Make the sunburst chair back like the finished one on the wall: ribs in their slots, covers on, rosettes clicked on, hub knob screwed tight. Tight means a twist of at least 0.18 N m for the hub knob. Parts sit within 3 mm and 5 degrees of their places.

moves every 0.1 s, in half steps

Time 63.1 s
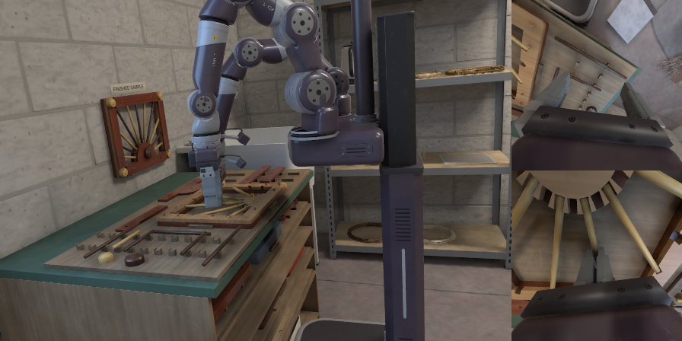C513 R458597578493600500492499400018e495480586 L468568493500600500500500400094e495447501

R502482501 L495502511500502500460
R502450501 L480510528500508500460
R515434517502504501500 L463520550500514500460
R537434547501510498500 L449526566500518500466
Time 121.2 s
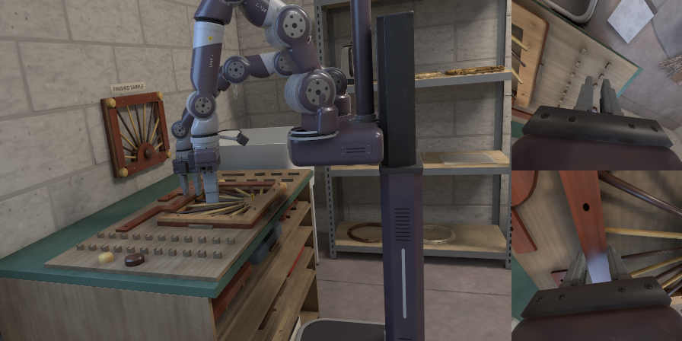C513 R434593602502600500594498467039e486491602 L467569494500600500499500400017e491446500

R504512502
hold
hold
R502498501501500498510
R504492502500500500508 L498498504500502500483
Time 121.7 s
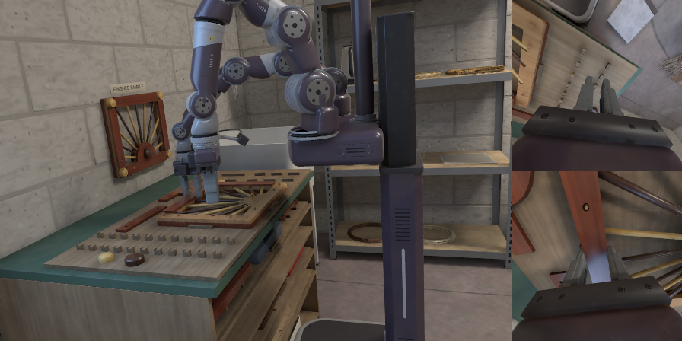C513 R434595602502600500595498467038e485492602 L467569494500600500499500400017e491446500

R505468504502502501500 L482502523498514499500
R512444507502508501500 L460506544496530500500
R545444527500528500500 L441510566495544502500
R580454548500550500500 L426514582492554503500
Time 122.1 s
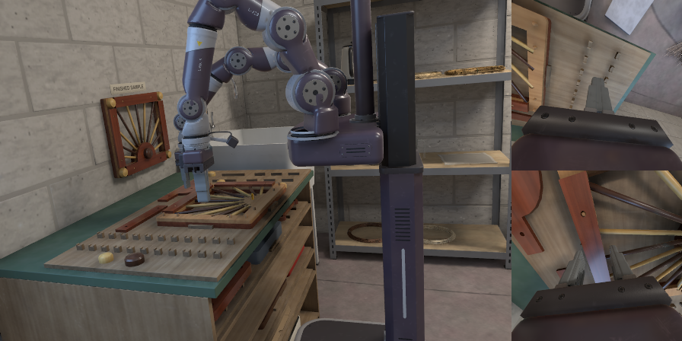C513 R439586604501600500591499458046e489482604 L458571502500600497479497402000e486449507

R601466560500562500500 L420516590491560505500
R606476563501566498500 L417514592493562506500
R609478562501568498500 L415514591493562506500
R609478562501568498500 L415516591495562507500
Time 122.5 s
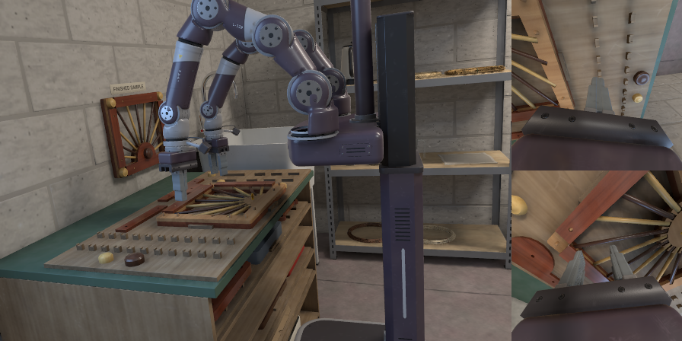C513 R461580618500600499560499420046e501466612 L440574522495599492437490423000e477457521

R607478561501568498500 L415516591497562507500
R609478562501568498500 L413516592496562509500
R609478562501568498500 L413514592498562510500
R607478561501568498500 L415514593498562510500
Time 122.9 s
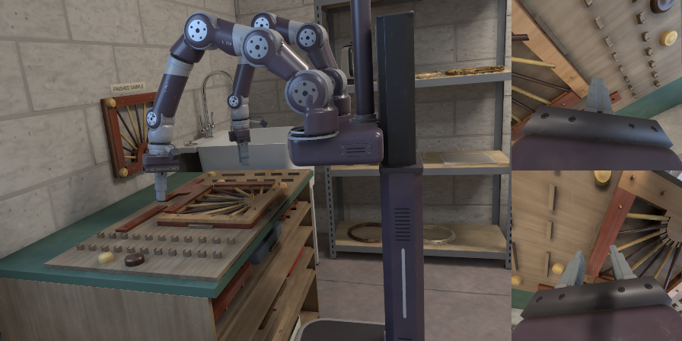C513 R484575632499600499513499401046e515456620 L420578542486599493410485459000e470467532

R607478561502568496500 L415514593499562513500
R605480560502566496500 L415514593499562513500
R598480555502562496500 L412514594502562512500
R586482548501554498500 L415518591503560510500
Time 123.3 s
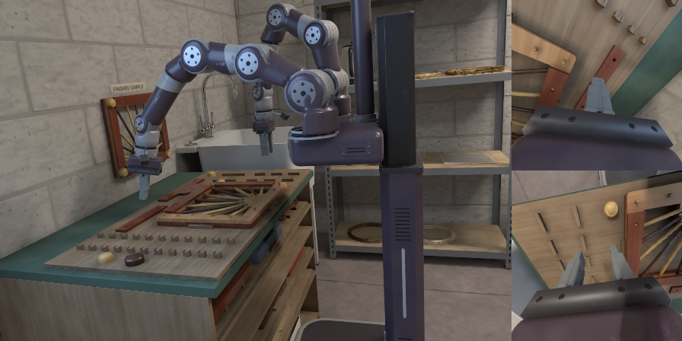C513 R506571645499600499464499407046e529450627 L401582562478598500403478504000e464483541

R565486537503540499500 L427528578503552510500
R544492524503526497500 L445538562503542510500
R526494511502514496500 L466542536504524506500
L488540513503510503500
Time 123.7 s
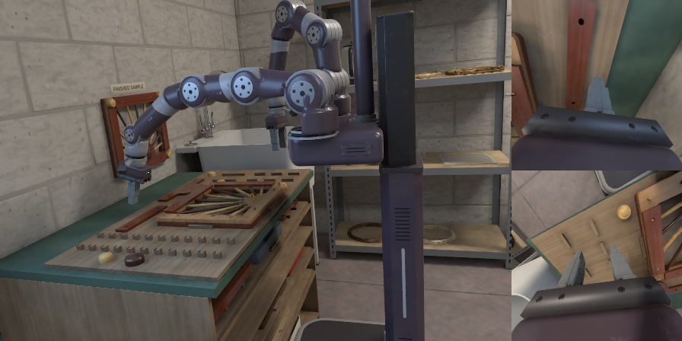C513 R516569651500600500444500417046e536448629 L389590576475597509409474533000e460505545

R503498499 L498522499
hold
hold
L501500498
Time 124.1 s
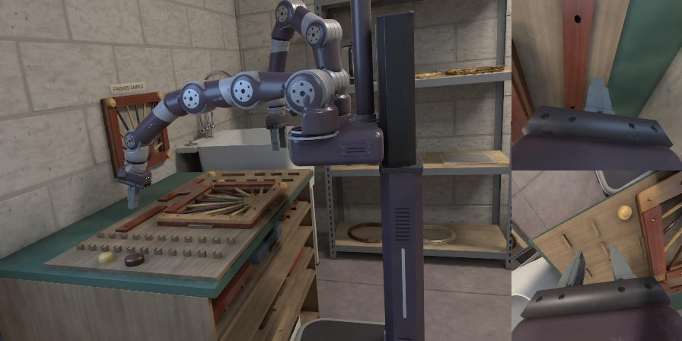C513 R516569651500600500444500417046e536448629 L388593576475596509410473534000e460507545

hold
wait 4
R501498498
hold
hold
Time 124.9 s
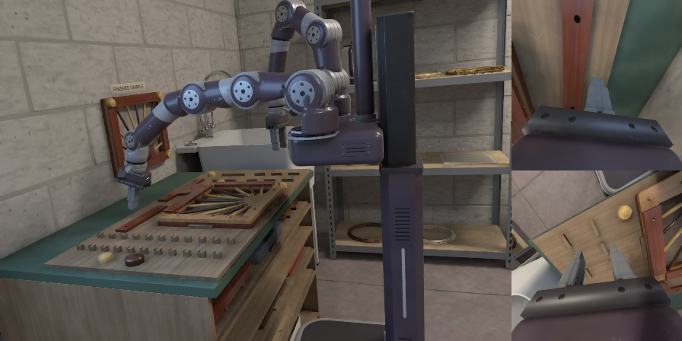C513 R516569651500600500444500417046e536448629 L388593576474596510410473534000e460508545

L503516497
L505534498
L505536498503500499500
L506528496
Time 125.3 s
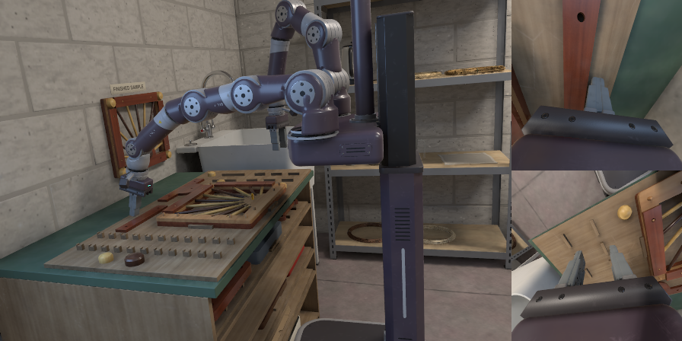C513 R516569651500600500444500417046e536448629 L389600576475596510410473534000e460513544

L519516490498500495500
L534504486495500487500
L536500485493500484500
L531498487495500487500
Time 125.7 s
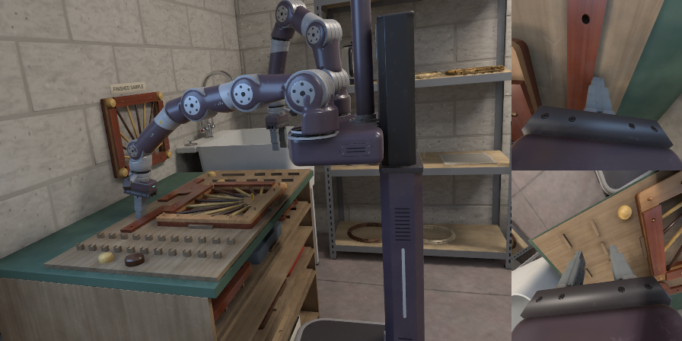C513 R516569651500600500444500417046e536448629 L395601574483598507408482535000e460512544

L525498491497500490500
L518498492498500495500
hold
hold
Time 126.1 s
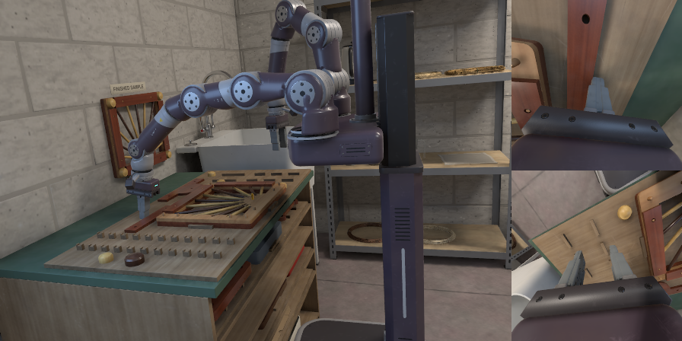C513 R516569651500600500444500417046e536448629 L398601573487599505407486535000e460509545

L503500499501500498500
hold
L501498498
L501494498
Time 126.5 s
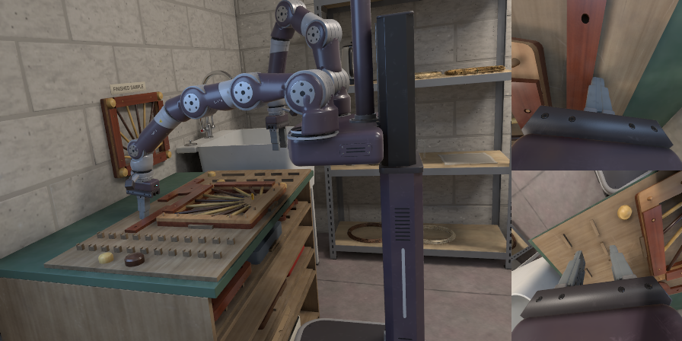C513 R516569651500600500444500417046e536448629 L398602573488599506407487535000e460510544

L502476496
L505458493498500499500
L517456479496500494500
L528466464496500488540
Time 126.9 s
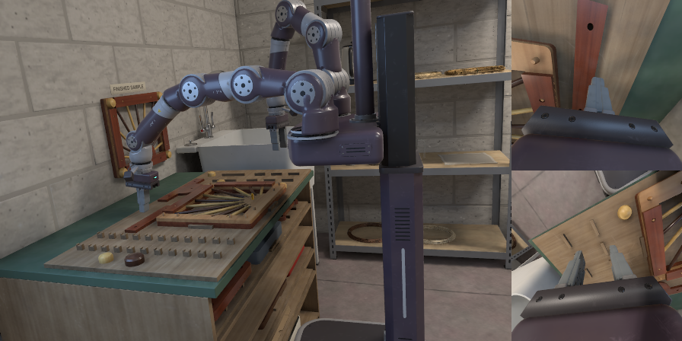C513 R516569651500600500444500417046e536448629 L400594570490599504407490535000e460502544

L528478464496500488540
L522490472496500490540
L512496486496500494523
L505498493
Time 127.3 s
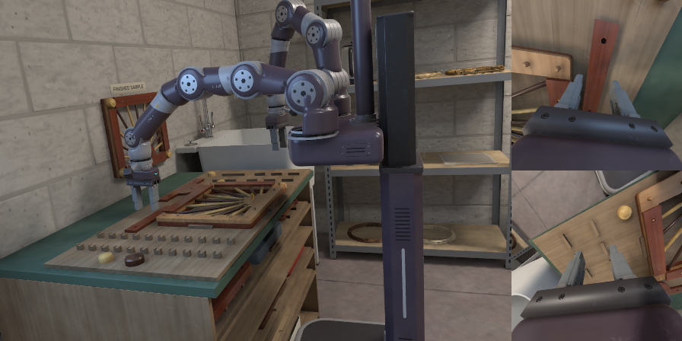C513 R516569651500600500444500417046e536448629 L404592565496600501406496535051e460498542

hold
hold
hold
L503518499
L502538501499500497500
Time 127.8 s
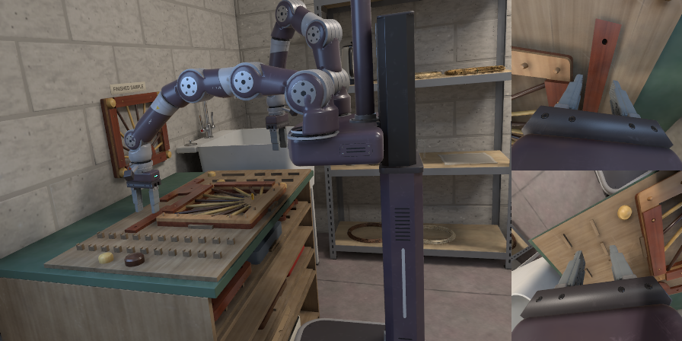C513 R516569651500600500444500417046e536448629 L404595565497600501406497535051e460499542

L500542500
L498536499
L501520498
L503504499501500503460
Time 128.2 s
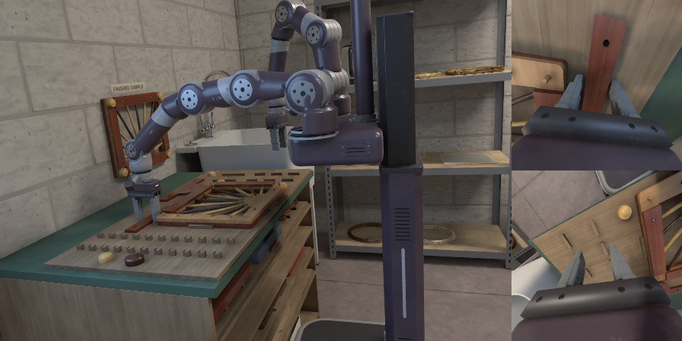C513 R516569651500600500444500417046e536448629 L403602565498600501406498535048e459508542

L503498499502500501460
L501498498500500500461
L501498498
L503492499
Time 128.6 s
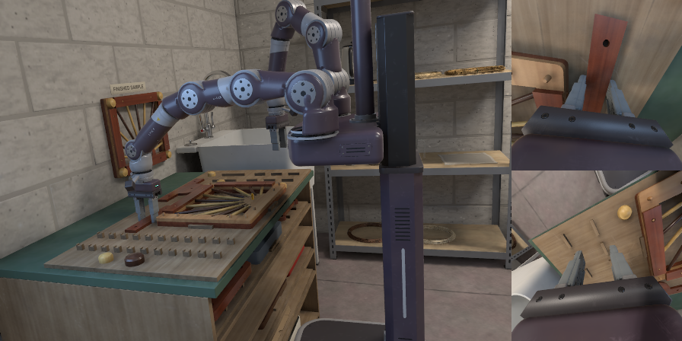C513 R516569651500600500444500417046e536448629 L403602565498600501406497535039e459507542

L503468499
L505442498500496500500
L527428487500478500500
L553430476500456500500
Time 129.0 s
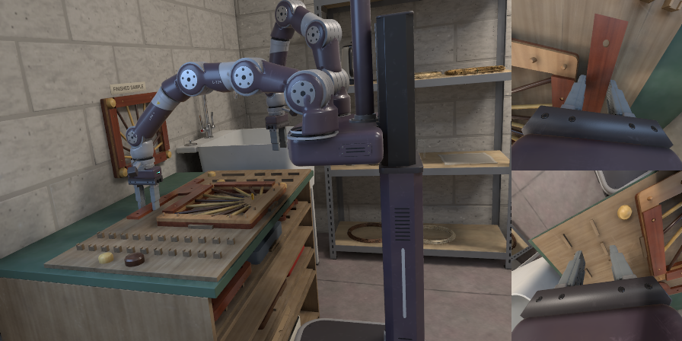C513 R516569651500600500444500417046e536448629 L407589564496600501403496524040e461495541

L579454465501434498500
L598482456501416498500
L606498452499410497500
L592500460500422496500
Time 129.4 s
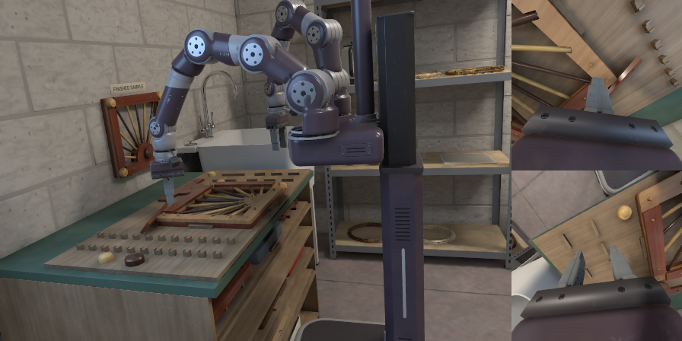C513 R516569651500600500444500417046e536448629 L428586555496600499407496463000e469475539

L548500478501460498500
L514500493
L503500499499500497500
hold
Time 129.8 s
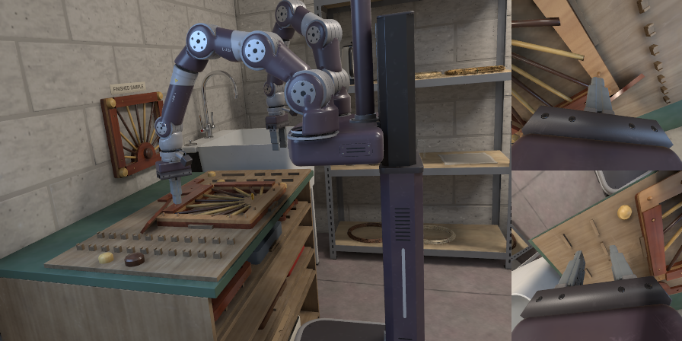C513 R516569651500600500444500417046e536448629 L431586553497600499411497454000e471472538

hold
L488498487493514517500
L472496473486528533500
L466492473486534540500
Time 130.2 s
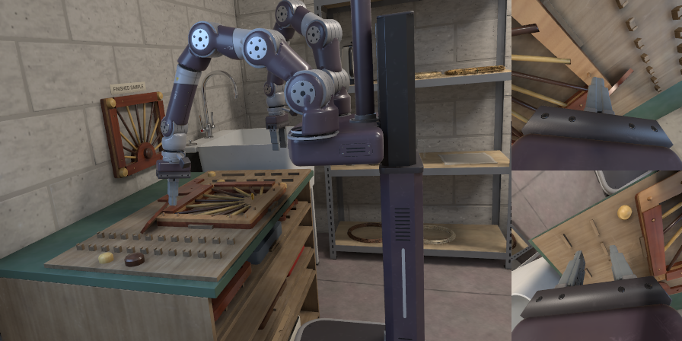C513 R516569651500600500444500417046e536448629 L427585550481598494408480467000e472470538

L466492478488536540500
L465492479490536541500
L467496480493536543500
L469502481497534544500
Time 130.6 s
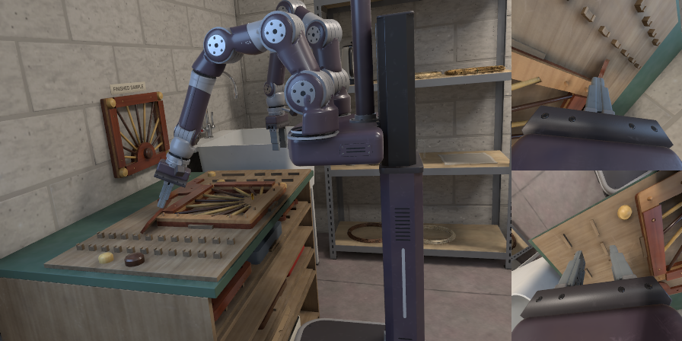C513 R516569651500600500444500417046e536448629 L419585546450587497413450494000e482476533

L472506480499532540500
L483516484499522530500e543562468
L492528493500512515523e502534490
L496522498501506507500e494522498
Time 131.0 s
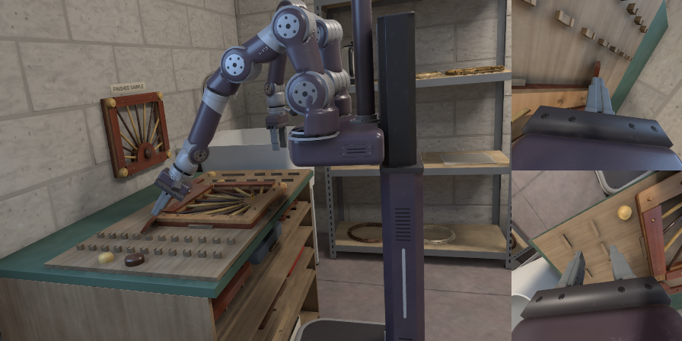C513 R516569651500600500444500417046e536449629 L415590543436577505423436506012e492489526

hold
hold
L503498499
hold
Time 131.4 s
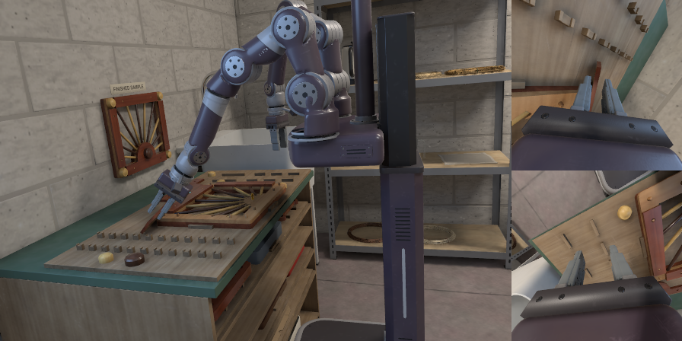C513 R516569651500600500444500417046e536449629 L415590543435576506424435506023e492490526

hold
hold
hold
L491512501
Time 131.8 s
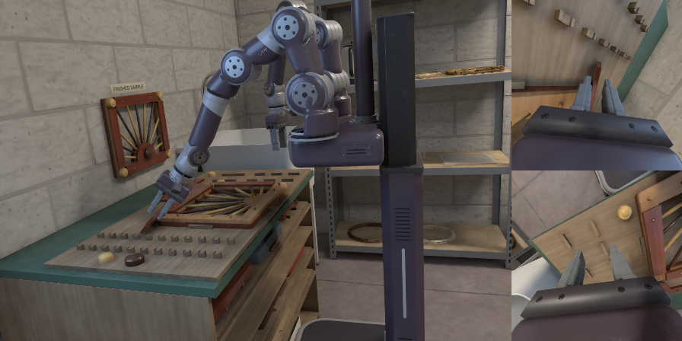C513 R516569651500600500444500417046e536449629 L415590543435576506424435506023e492490526

Re499500502 L478524502499500502500e474524507
Re498500504 L473528502e468526509
Re498500504 L480524502e474522507
L489512500501500503500e484512502
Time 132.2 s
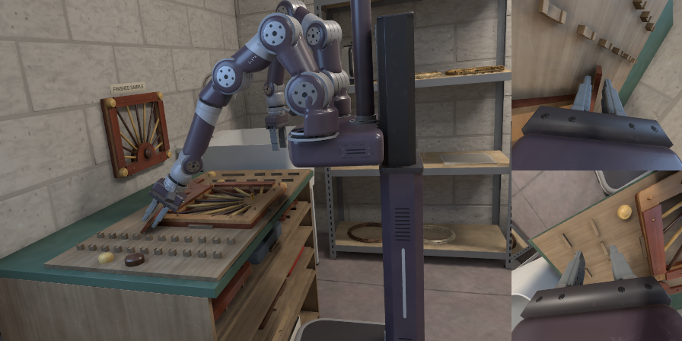C513 R516569651500600500444500417046e536449629 L410596544435576505425435506023e486495528

L498502499e494504500
Le498500499
hold
hold
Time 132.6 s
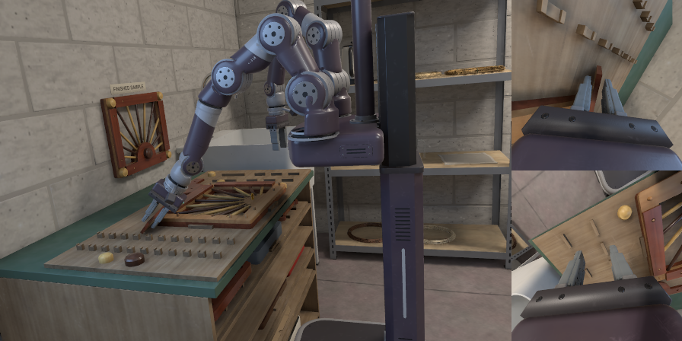C513 R516569651500600500444500417046e536448629 L410596544434575506425434506023e485496528

L503498499500500500477
L503498499
hold
hold
L498498499500502500500
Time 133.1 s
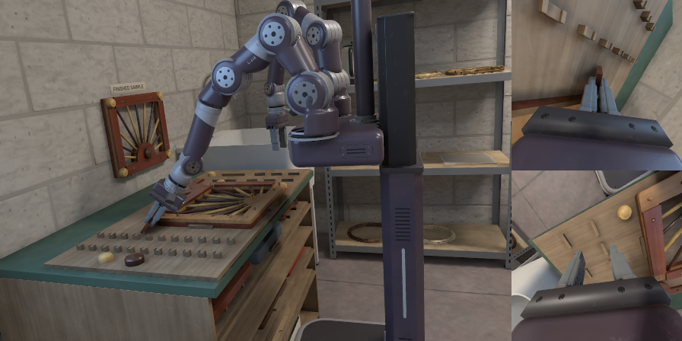C513 R516569651500600500444500417046e536448629 L410596544434575505425434506008e485496528

L486496503500508500500
L473494508500512500500
L467494512501518498500
L464496514501522498500
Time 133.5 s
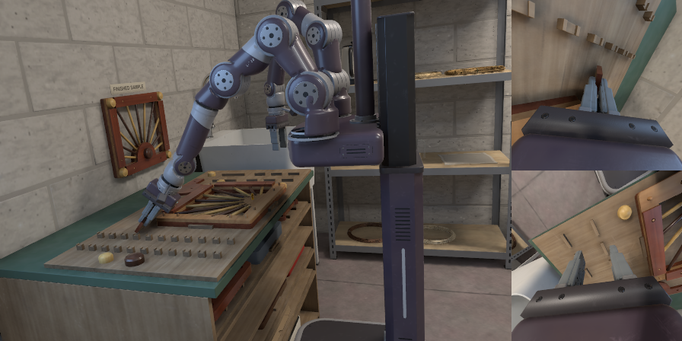C513 R516569651500600500444500417046e536448629 L404596546436576511425435513008e484498526

L467498508500522500500
Re499500502 L474500505498520499500e518556482
L480500507500516500500
L489500506502510501500e494514498
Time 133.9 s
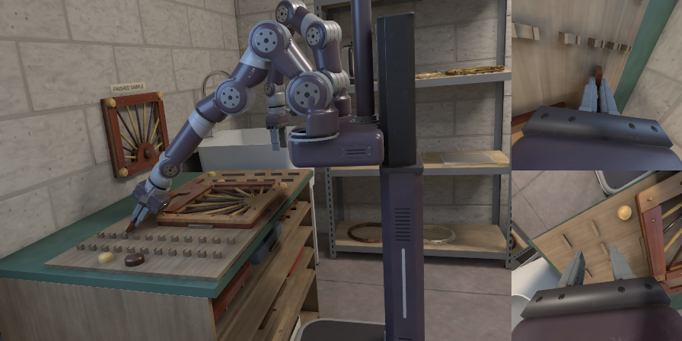C513 R516569651500600500444500417046e536448629 L398596548439577520428436525008e486510523

Re499498502 L497498501500502500521
L498496499498500495500
L503494499497500490500
L508496497496500488500
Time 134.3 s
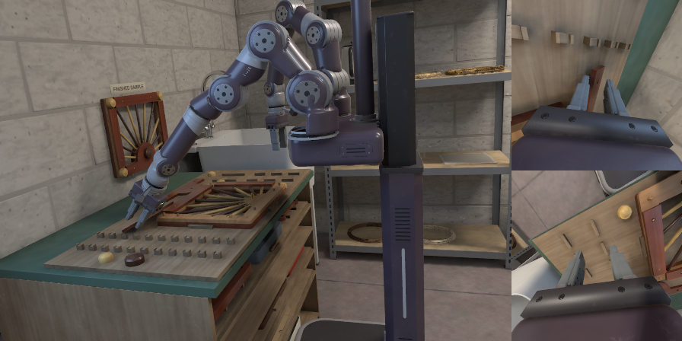C513 R516569651500600500444500417046e536448629 L397596548442579520426439526029e482505524

L513504495496500490500
L513508495497500490500
L513508495497500492500
L517504494498500495500
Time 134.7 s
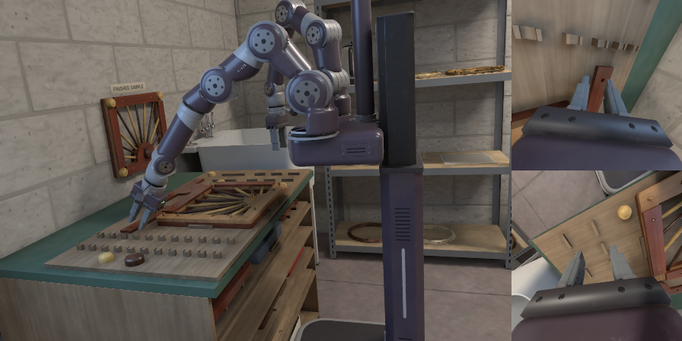C513 R516569651500600500444500417046e536448629 L400598547448584518421445528029e477500525

L520498493
hold
hold
hold
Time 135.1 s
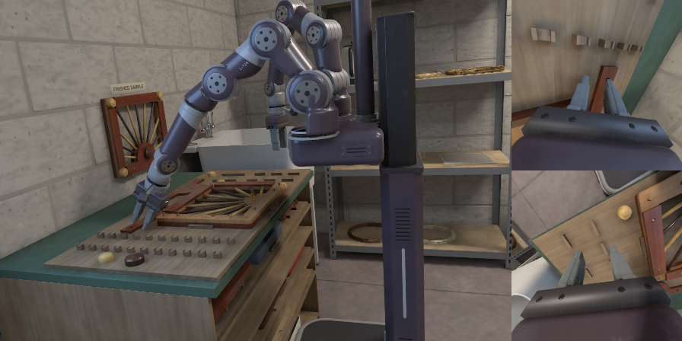C513 R516569651500600500444500417046e536448629 L402598546449584518421446528029e478499524

L503470499
L501442503497498501500
L492432519493494512500
Re501500498 L488440534486490523500e485436548
